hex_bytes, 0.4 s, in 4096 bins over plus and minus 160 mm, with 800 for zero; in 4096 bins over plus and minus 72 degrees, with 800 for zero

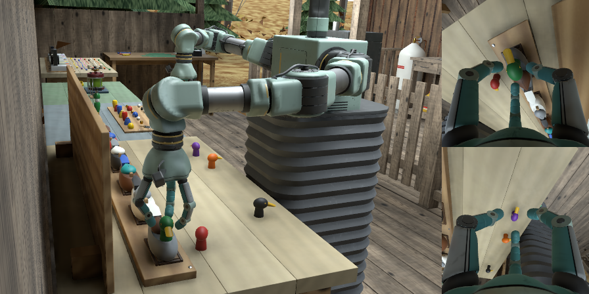R -127 324 1671, 0 100 0, 97 0 24, 47, tips 0 -31 147, 27 16 147, -27 16 147. L -95 398 841, -1 100 0, -89 -1 -45, 45, tips 0 30 146, 28 -16 147, -25 -15 146. Base. Camera 507, 1 28 96, 100 -4 0

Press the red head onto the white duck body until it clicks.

800800800800800800AA98008008008008008008008008007E97D86967FF8017E4AC380081B8048008008007EF7FA803800800800
